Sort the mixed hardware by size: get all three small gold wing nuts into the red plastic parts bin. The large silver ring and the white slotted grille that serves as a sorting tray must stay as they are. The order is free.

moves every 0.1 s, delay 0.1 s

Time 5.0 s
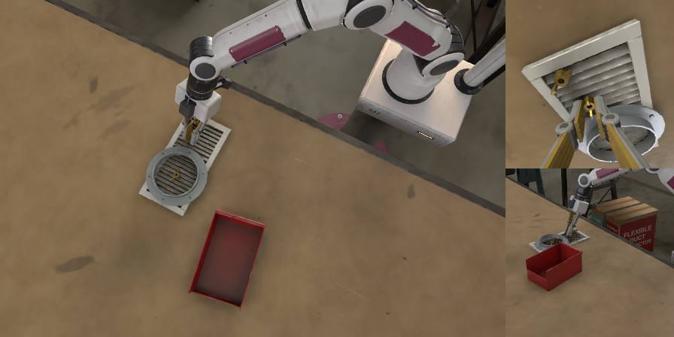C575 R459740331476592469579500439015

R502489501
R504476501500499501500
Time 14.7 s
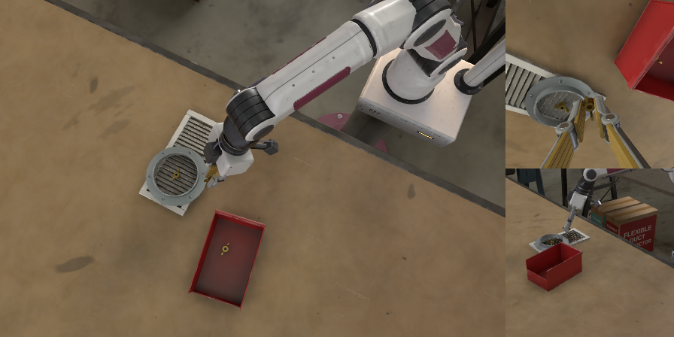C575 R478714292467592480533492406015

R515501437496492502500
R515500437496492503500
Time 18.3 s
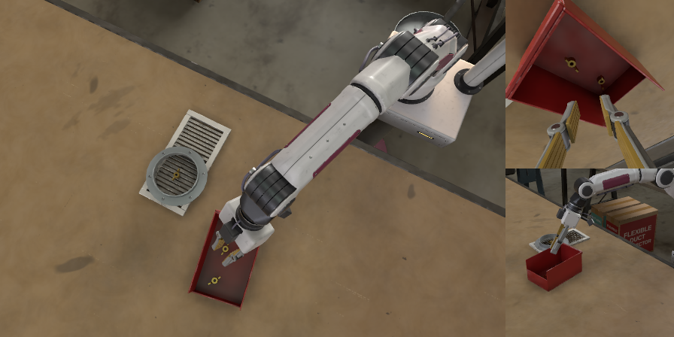C575 R485715254466587465557490419038

R471496555503492501500
R468501555503492501500
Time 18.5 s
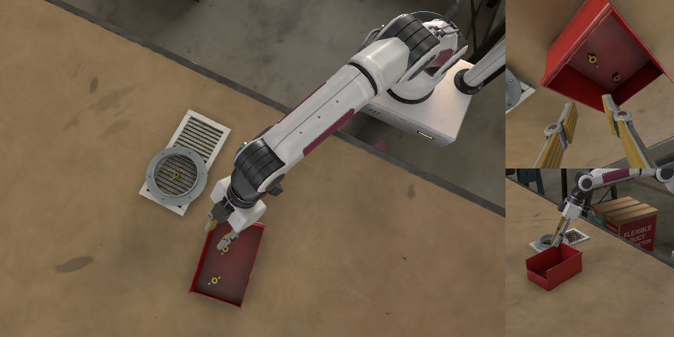C575 R480713264467588465562491422038

R467503555502492502500
R466503555502492502500
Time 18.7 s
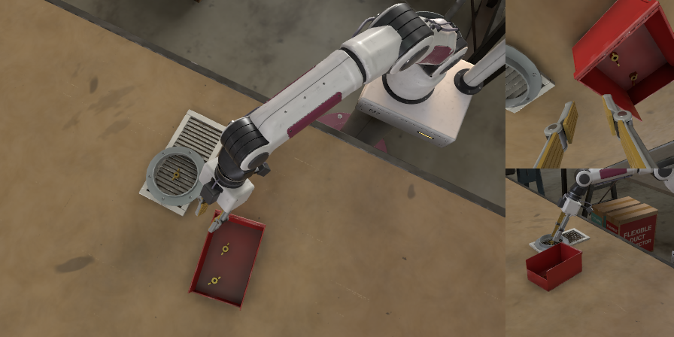C575 R474713273468588464565493425038

R466504555502492503500
R466506555502492503500
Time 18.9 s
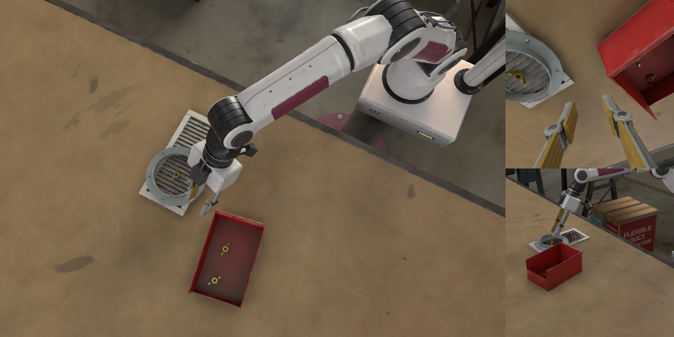C575 R468714283469588463569495428038

R467509554502492503500
R469519551502493502500
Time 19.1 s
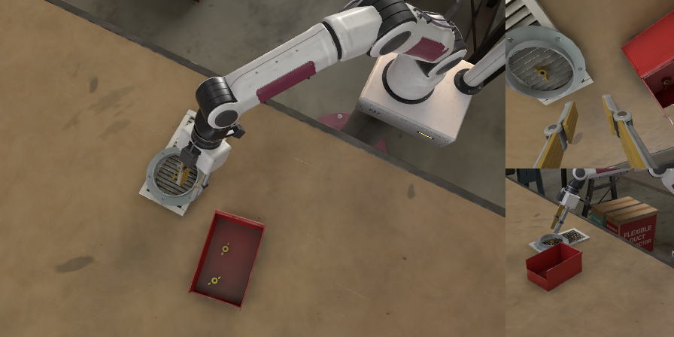C575 R462715292469588463573497432038

R473529545503493501500
R481538532503494500500
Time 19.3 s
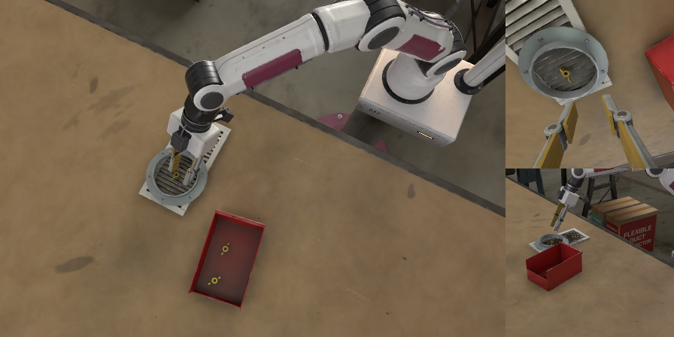C575 R457718301470588462576498435038

R489538519503494500500
R495528508
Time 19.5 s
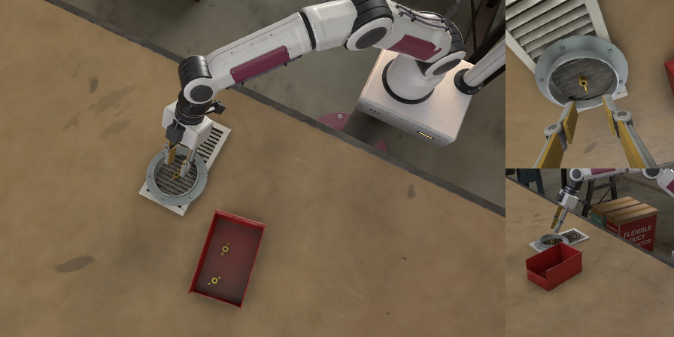C575 R453725307472588463579499438038

hold
hold
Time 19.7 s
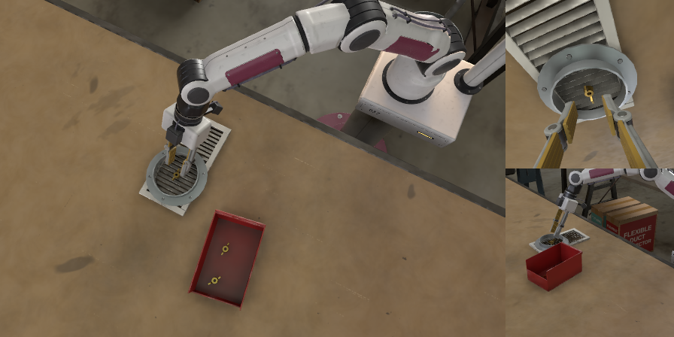C575 R452730308472589463580500440038

hold
hold
R498509496
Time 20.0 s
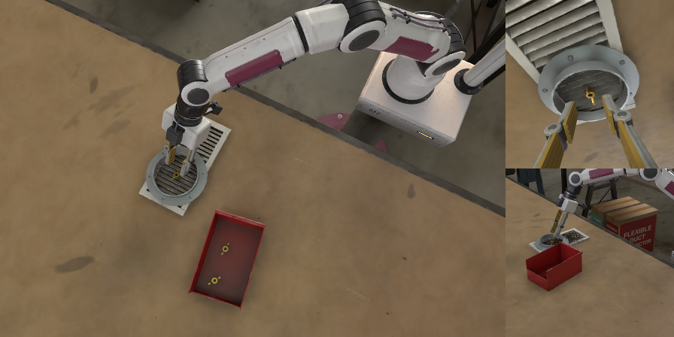C575 R452730308472589463580500440038

R497517493
R495522491501500499500
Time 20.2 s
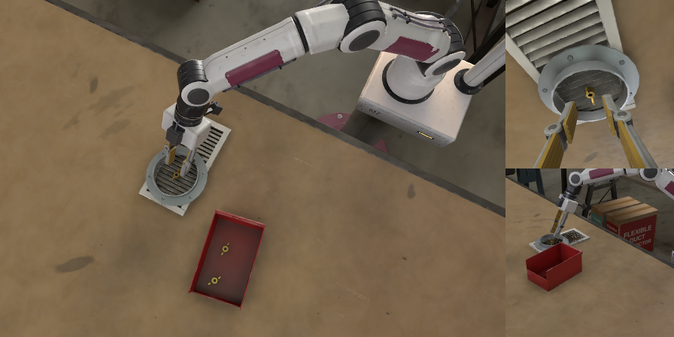C575 R452731308472589463580500440038

R495520492
R495516493
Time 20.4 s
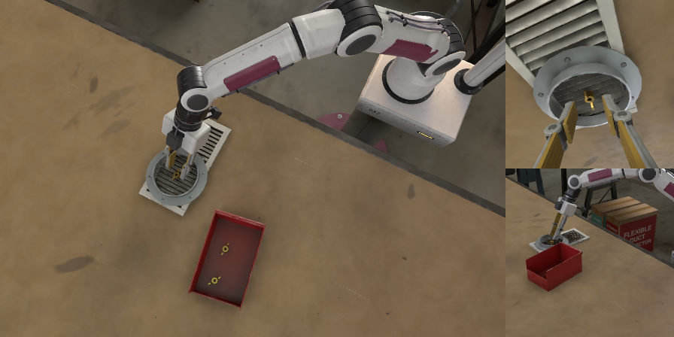C575 R452735306473589464580500440038

R497512495
R498506497
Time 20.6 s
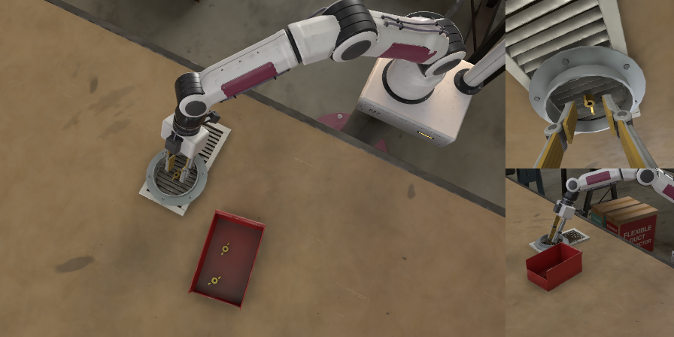C575 R451738305473589464580500440038

hold
hold
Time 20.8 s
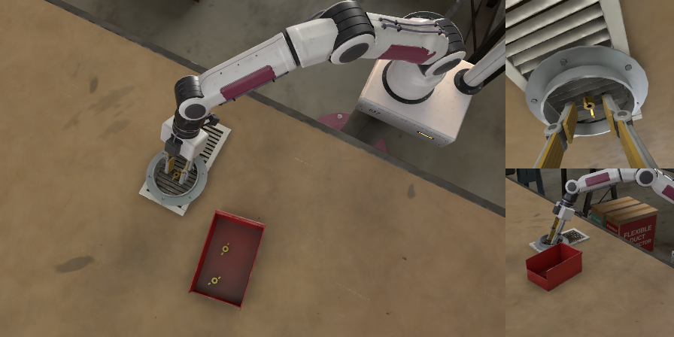C575 R450740304473589464580500440038

R500500500500500500462
hold
R500500500
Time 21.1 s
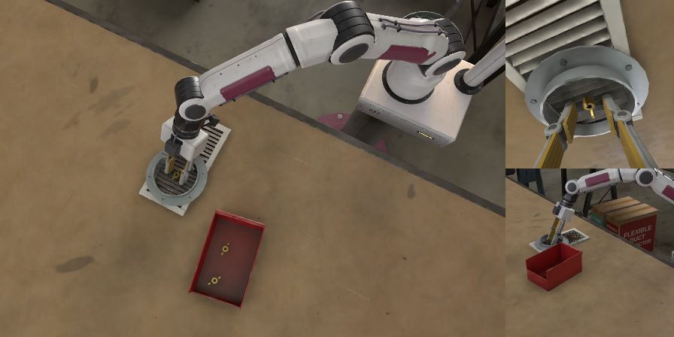C575 R450740304473589464580500440038

R500501499
hold
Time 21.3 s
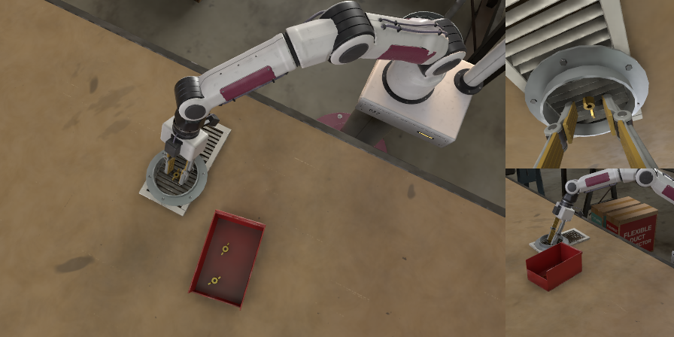C575 R450740304473589464580500440035

hold
R500500500
